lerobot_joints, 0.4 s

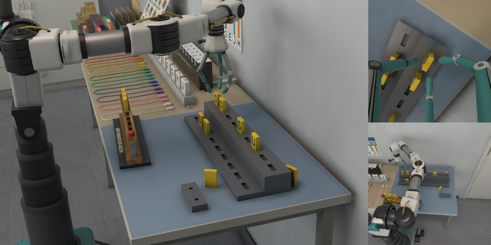R joints 94 9 -92 50 -89 89 -138, 669 32 124, 0 0 -100, 100 0 0, 44, tips 0 -29 199, 25 14 199, -24 14 199. Torso joints 327. Base. Camera 140 -1666 813, 21 89 -42, 97 -25 -6
{"j1.pos": 94.0, "j2.pos": 8.6, "j3.pos": -91.6, "j4.pos": 50.4, "j5.pos": -88.8, "j6.pos": 89.2, "j7.pos": -138.3, "grip.pos": 25, "thumb_x.pos": 0.0, "thumb_y.pos": -28.7, "thumb_z.pos": 199.2, "index_x.pos": 24.5, "index_y.pos": 13.9, "index_z.pos": 199.2, "middle_x.pos": -24.3, "middle_y.pos": 14.1, "middle_z.pos": 199.4, "t1.pos": 326.8, "forward.pos": 0.0, "left.pos": 0.0, "turn_left.pos": 0.0}

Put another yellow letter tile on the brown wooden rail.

{"j1.pos": 91.6, "j2.pos": 8.5, "j3.pos": -92.4, "j4.pos": 50.1, "j5.pos": -89.8, "j6.pos": 86.9, "j7.pos": -139.0, "grip.pos": 17, "thumb_x.pos": 0.0, "thumb_y.pos": -21.8, "thumb_z.pos": 199.2, "index_x.pos": 19.0, "index_y.pos": 11.1, "index_z.pos": 199.1, "middle_x.pos": -17.4, "middle_y.pos": 10.1, "middle_z.pos": 199.3, "t1.pos": 326.8, "forward.pos": -0.2, "left.pos": 0.0, "turn_left.pos": 0.0}
